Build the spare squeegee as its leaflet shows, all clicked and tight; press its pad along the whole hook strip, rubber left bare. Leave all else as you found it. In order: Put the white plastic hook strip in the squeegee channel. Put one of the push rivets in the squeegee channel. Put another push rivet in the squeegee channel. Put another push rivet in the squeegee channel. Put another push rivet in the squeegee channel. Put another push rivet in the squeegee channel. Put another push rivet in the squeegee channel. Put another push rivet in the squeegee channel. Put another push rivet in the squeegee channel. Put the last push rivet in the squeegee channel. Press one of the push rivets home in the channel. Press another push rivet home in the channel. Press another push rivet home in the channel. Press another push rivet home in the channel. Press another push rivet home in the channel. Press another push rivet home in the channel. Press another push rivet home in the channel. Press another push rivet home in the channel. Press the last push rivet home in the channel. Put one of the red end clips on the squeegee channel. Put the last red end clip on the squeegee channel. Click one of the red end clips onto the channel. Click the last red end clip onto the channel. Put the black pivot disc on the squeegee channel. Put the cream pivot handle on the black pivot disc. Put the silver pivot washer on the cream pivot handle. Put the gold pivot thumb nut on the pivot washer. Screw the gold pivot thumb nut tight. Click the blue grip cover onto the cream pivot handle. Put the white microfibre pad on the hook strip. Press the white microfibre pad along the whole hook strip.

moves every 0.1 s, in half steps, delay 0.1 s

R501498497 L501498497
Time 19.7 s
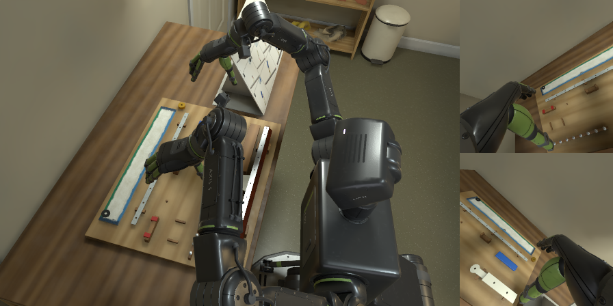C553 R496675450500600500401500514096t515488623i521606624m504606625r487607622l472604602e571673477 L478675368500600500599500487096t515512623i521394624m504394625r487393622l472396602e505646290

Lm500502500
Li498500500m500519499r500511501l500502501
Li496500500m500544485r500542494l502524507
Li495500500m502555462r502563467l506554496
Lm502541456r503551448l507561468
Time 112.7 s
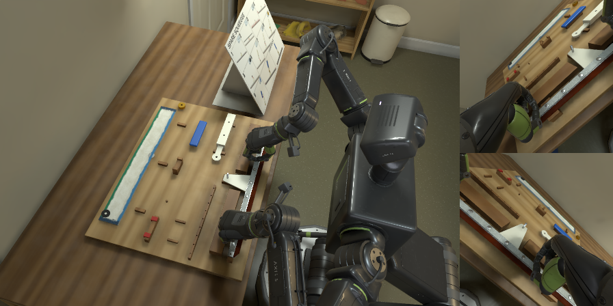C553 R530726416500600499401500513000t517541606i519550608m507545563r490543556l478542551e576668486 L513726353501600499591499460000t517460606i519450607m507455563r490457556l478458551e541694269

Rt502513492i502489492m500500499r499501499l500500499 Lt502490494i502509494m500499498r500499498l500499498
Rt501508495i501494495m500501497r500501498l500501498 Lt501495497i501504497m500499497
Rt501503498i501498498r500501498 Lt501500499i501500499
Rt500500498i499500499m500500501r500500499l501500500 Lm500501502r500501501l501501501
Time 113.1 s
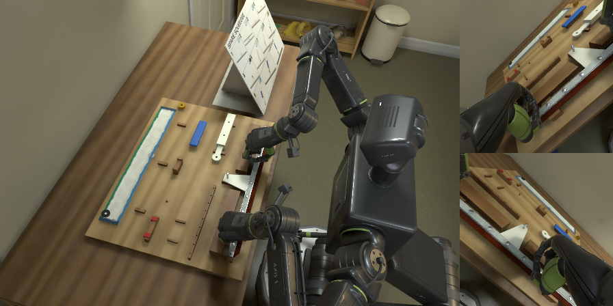C553 R530726415500600500401500513000t517541606i522550607m507546561r490544555l478543550e576668486 L513726353501600499591499460000t517460606i520450607m507454560r490456554l478457549e541694268

R502498505i498501500m500499504r500499503l501499502 L502498505i500499500m500502505r500502503l501502503
R508498523t500500499m500498505r500498504l501498504 L508498523m500502506r500502504l501502504
R514500540m500499504r500499504 L514498540r500501504
R510504533m500499503r500499503 L511502534i500501500m500500503l501501502
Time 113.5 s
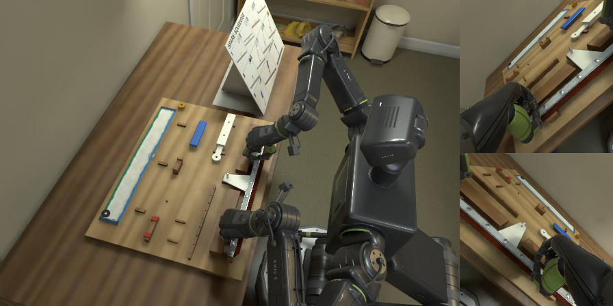C553 R531726418500600500401500513000t517540605i520552607m507544565r490542558l478541552e577669488 L514726356501600500591499460000t517461605i520448607m507456566r490458558l478459553e539693270

R505510515i500499499m500500502l500499501 L505508515t501494497i501506497r500500502l501500502
R500512500t501502499m500500502 L500514500t502488493i502511493m499500500r499500500l500500501
R499514498l501500501 L501516497t502488493i502511492m500500497r500499497l500499498
R500516500t501502500i500499500l501500501 L500516500t501493496i501507496r500499497
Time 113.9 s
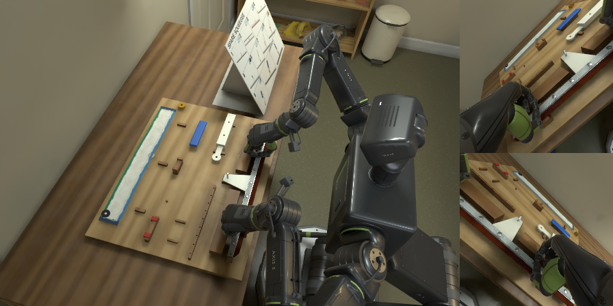C553 R531728421500600499401500513000t517540605i520551606m507544568r490541560l478540554e580671492 L514728359501600499591499460000t517460605i520450606m506456567r490458560l479460554e536691273

R503520501t502507497i501494497r500500501 L500518500t502488494i502510494m500500497
Rt501507498i500493498 L502520499t503486493i503512493m500499498r500499498l500499498
R500516500t501505499i500495499 L501516497m500499498
R500508500t501505499i499495499 L501508497
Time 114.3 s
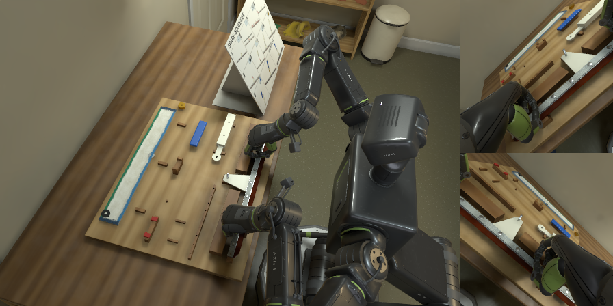C553 R532728421499600499401499513000t516541604i520551605m507544568r490541561l479540555e579672492 L514728359500600500592500460000t517460604i520450606m507455563r490457556l478458551e536692273

R501498502t502506499i501494499r500500499 L502498499
R500488500t502507498i500493498 L500488500t503485492i503513492
R502482504t502508497m500500499l500500499 L502482504
R509484525t502509496i500492496 L508484523t503487492i503512492
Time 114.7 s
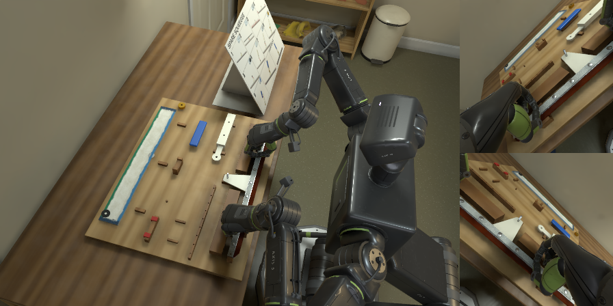C553 R531727421500600499401500513000t517541606i520550607m507544568r490541560l479540555e579672492 L514727359501600499591499460000t517460606i519450607m507455562r490457556l478458551e536692273

R514492546t502509495i501492495r500500499e544514535 L513492544t503485491i503513491
R517498558t502510494i501491494m500500499l500501499e552522543 L517496558e467462554
R516500554r500501499e548526540 L516498556e470462555
R508504533t503511493i502490493m500500499 L511504534
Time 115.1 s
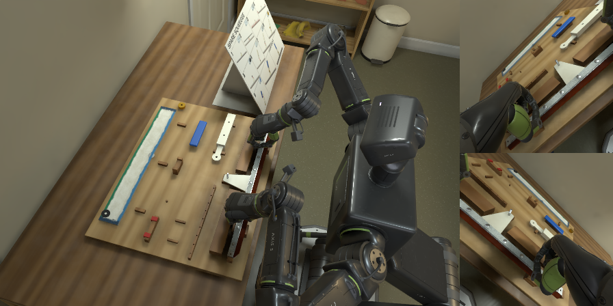C553 R534726430500600499401500513000t516541606i519550607m507544567r490541559l478541554e587674498 L517726368501600499591499460000t517460606i519450607m507455562r490457556l478458551e531686281

R503510512t503512493m500500499r500501499 L504510509
R501514497t502508496i501493496m500500497r499501497l500501498 L499514498t502489494i502510494m500499498r499499498l500499499
R501516497t502502499i501499499 L498516496t501495497i501505497m500499497l500499498
R502518499t501501499m500501498 L502516499t501500499i501500499m500499498
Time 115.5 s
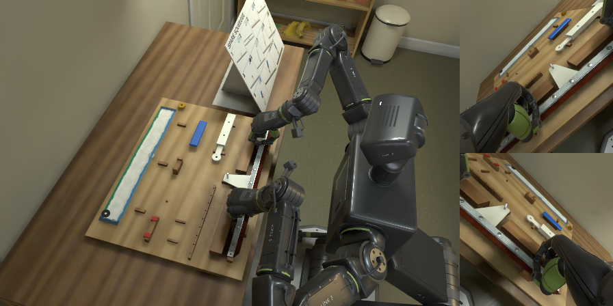C553 R535728433499600499401500513000t516541606i521550607m507544564r490543557l478542552e591677501 L518728371501600499592499460000t517460606i520450607m507454561r490456555l478457550e528684285

R500522500t502506497i499495497m500500502r500499501l501499501 L502522499t501494497i501505497m500501502r500501502l501501502
R500520500t503511494i501489494m500500502 Lt502489494i502511494m500501504l501502503
Rt504514493i502487493m500500501r500500501 Lt502486493i502513493m500501503l501501502
R501508502m500501499r500501499l500501499 L499508498t503486493
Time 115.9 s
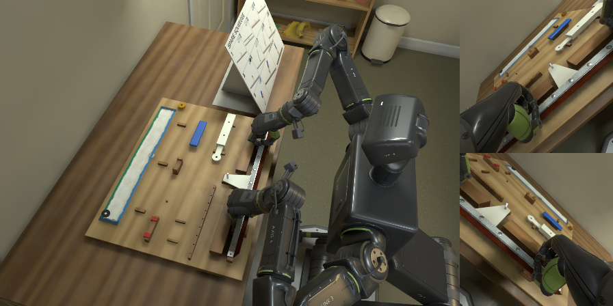C553 R535728433498600499401499513000t515541604i520551606m507544565r490542558l479541553e590678501 L518728371500600500592500460000t517460604i520449605m507455563r490457557l478459551e528685285

R501498502t505515493m500501498 L499498498i503514493
R501490502 L499488498m500500499r500500499
R502484505i503487491m500500499r500500499 L501482502
R508484523t505515491 L508484523t503485491i503513491
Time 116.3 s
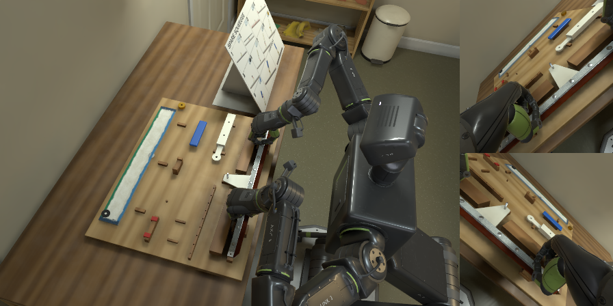C553 R535727433500600499401500513000t515541606i519550607m507545563r490543557l478542551e590678501 L518727371501600499591499460000t517460606i519450607m507455563r490457556l478458551e528684285

R513492544 L515492544
R517498558 L517498558
R516502554 L516500554e483470560
R510504533 L510504533e491482539
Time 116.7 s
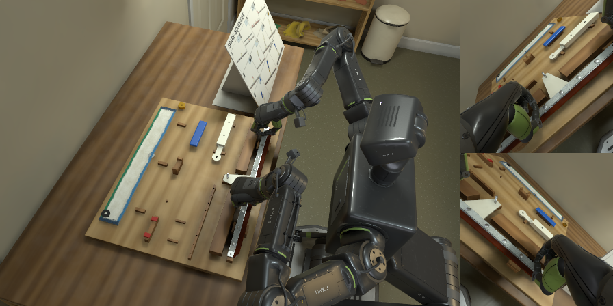C553 R538726444500600499401500513000t515541606i519550607m507545563r490543556l478542551e601684508 L521726382501600499591499460000t517460606i519450607m507455563r490457556l478458551e524678297

R504508509t504511494i502490494m500501497r500501498l500501498 L504508509
R499512498t503505497i501495497 L498514496t502489494i502509494m500499498r500499498l500499498
R498514496t502500499i500500499r500501498e500500500 L498516496t502494497i501504497m500499497
R501518497m500499502r500500501l501499501 L501516497t501499499i500500499m500499498r500499498
